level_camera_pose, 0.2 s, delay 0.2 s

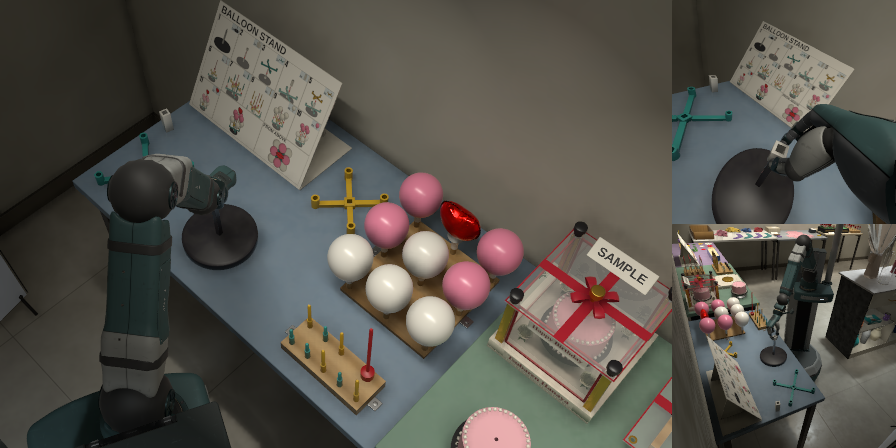R -262 1428 1087, -28 94 18, 52 -1 85, 7, tips 15 31 124, 17 62 125, 7 45 63. Base. Camera 1597, 1 82 58, 100 -1 0
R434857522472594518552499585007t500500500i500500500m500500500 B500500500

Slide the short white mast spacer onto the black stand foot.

R434860522472594518552499586000t502525490i503477491
